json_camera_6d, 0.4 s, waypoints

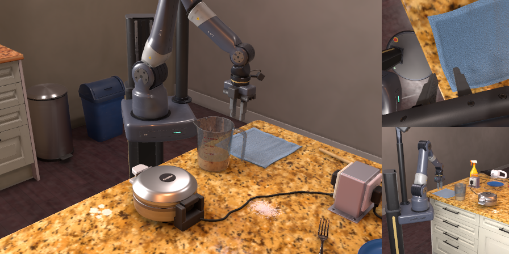R 168 -43 1487, -2 91 42, 69 32 -65, 32. Camera 682, 2 -90 -43
{"arm": {"position": [0.168, -0.043, 1.487], "rotation": [0.720, -0.278, 0.635, 0.693, 0.321, -0.645], "gripper": 0.032}}

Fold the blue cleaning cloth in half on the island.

{"arm": {"position": [0.167, 0.025, 1.521], "rotation": [0.721, -0.278, 0.635, 0.693, 0.321, -0.645], "gripper": 0.032}}
